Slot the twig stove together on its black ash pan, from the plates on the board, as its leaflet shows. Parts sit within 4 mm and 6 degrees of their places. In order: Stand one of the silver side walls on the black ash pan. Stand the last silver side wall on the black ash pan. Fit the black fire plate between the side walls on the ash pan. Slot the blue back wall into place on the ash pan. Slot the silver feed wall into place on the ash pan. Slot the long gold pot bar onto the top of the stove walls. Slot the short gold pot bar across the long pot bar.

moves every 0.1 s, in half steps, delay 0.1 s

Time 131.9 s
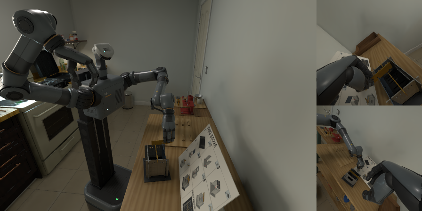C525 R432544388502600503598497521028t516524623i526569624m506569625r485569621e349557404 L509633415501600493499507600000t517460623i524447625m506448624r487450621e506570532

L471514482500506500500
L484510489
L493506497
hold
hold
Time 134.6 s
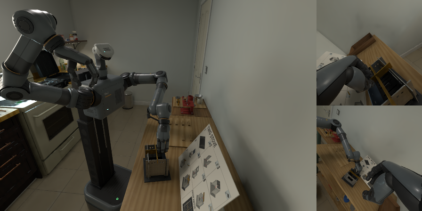C525 R432544388502600503598497521028t516524623i526569624m506569625r485569621e349557404 L504645413497600492499508600000t517463624i524445625m506446624r487449621e506576528

L500476500t500510500i501488500m500489501r499487500
L500466500t500514500i501485500m500485501r499483500
L499450503t500517500i502484499m500484500r498482500
L500436507t500518500i502484500m500483500r498482500
L500428519t500517500i501485500m500485500e498462524
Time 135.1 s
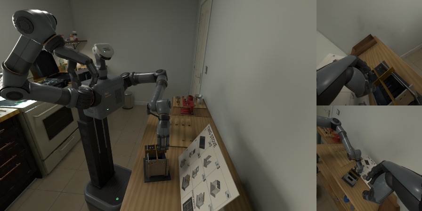C525 R432544388502600503598497521028t516524623i526569624m506569625r485569621e349557404 L504637413497600492499508600030t517476624i526429625m506431625r485430621e506573529

L498430532t500511500i501490500m500488500r499489500e499460533
L497444546e503468547
L498462555e504478554
L499476552r500498500e502482550
L498490543
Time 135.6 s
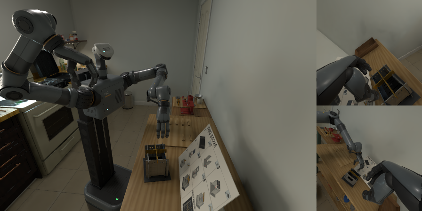C525 R432544388502600503598497521028t516524623i526569624m506569625r485569621e348557404 L503621422498600492499508600062t517493624i527414625m506414625r484415621e506565540

L499498529
L499500517
L500500507
hold
hold
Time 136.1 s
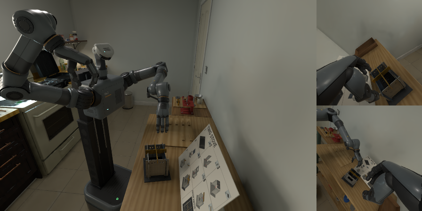C525 R432544388502600503598497521028t516524623i526569624m506569625r485569621e349557404 L503620429498600492499508600062t517493624i527414625m506414625r484414621e507563547

hold
hold
hold
hold
hold
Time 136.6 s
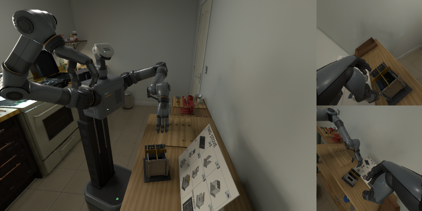C525 R432544388502600503598497521028t516524623i526569624m506569625r485569621e349557404 L503620429498600492499508600062t517493624i527414625m506414625r484414621e507563547

hold
hold
hold
hold
hold
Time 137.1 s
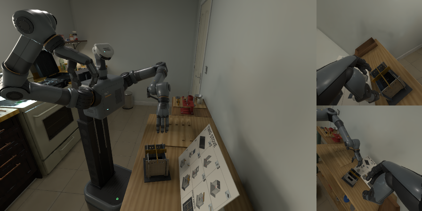C525 R432544388502600503598497521028t516524623i526569624m506569625r485569621e349557404 L503620429498600492499508600062t517493624i527414625m506414625r484414621e507563547

done
